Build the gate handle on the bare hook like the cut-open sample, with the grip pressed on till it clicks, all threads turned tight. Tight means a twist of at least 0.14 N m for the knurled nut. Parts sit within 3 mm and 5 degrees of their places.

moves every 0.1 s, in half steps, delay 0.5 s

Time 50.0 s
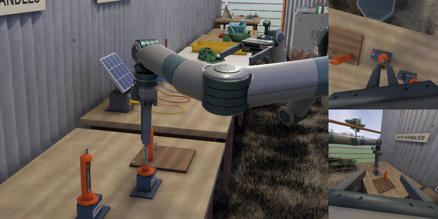C517 R570571666430521431430501571128e645636707 L489616555500600500495500400020e537556485

hold
hold
hold
L501498498500454500510e500494500
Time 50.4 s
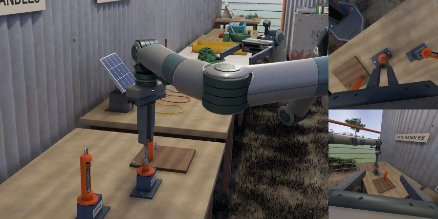C517 R570571666430521431430501571128e645636707 L489616555500600500431500428020e537556485

L501498498500408500509
L501498498502370501500
L503498500502358501500
L503498500502354501500
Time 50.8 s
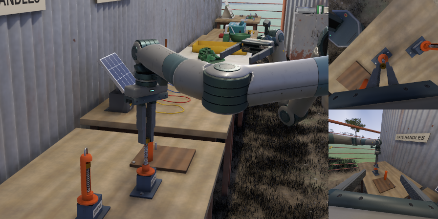C517 R570571666430521431430501571128e645636707 L489616555500600500427500432020e537556485

L502498497501354498500
L501498498501352498500
L501498498500352500500
L503498500500352500500
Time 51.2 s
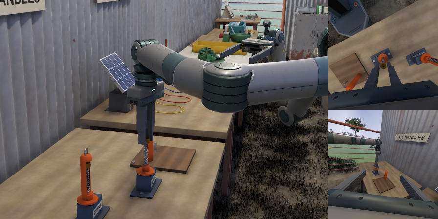C517 R570571666430521431430501571128e645636707 L489616555500600500467499406029e537555484

L503498500500354500500
L503498500500354500500
L501498498500354500500
L501498498500352500500
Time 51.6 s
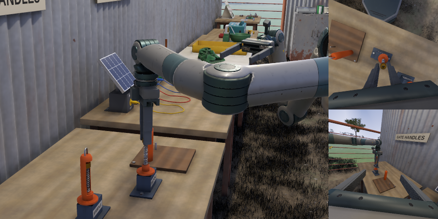C517 R570571666430521431430501571128e645636707 L489616555500600500537500407029e536556485

L501500498499352502500
L503500500499352502500e500498500
Re498500499 L503500500499354502500
L503498500502354501500
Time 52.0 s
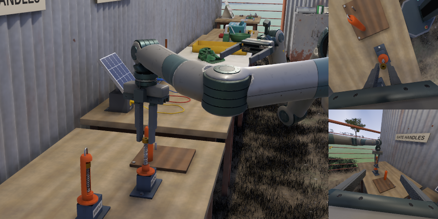C517 R570571666430521431430501571128e645636707 L489616555500600500593500464029e536557485

L501496498502354501500
L502498497500352500500
L501498498500352500500
L503498500500352500500
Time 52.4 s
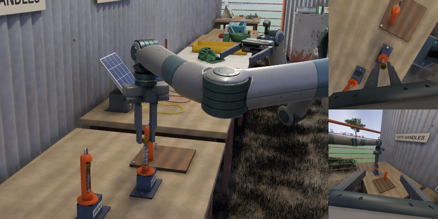C517 R570571666430521431430501571128e644636707 L489616555500600500589500545029e536558485

L503498500500354500500
L503498500500354500500
L501498498500354500500
L501498498500352500500
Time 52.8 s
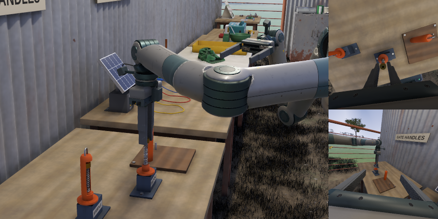C517 R570571666430521431430501571128e645636707 L489616555500600500528500596029e537558485

L501498498500352500500
L503498500500352500500
L503498500500360500500
L503498500500392500500
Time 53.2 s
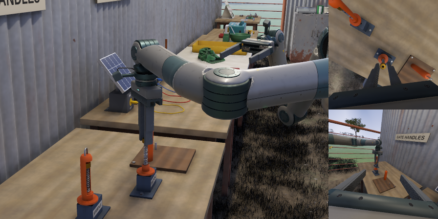C517 R570571666430521431430501571128e645636707 L489616555500600500440500580029e537559485

L501500498500438500483
L501500498500512500500
L501498498500576500500
L503498500500622500500
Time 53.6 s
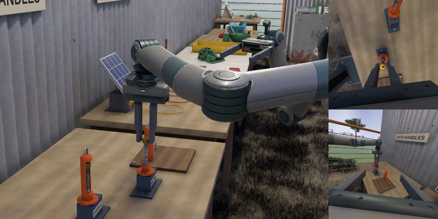C517 R570571666430521431430501571128e645636707 L489616555500600500402500520029e537560485

L503498500500640500500
L501498498500646500500
L501498498500648500500
L501498498500650500500
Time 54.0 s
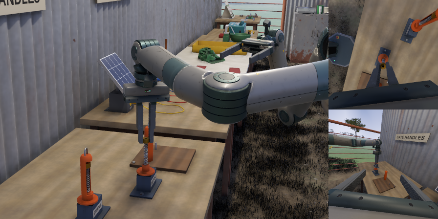C517 R570571666430521431430501571128e645636707 L489616555500600500402500482020e537561485

L501498498502650501500
L501498498502650501500
L501498498502648501500
L501498498502648501500
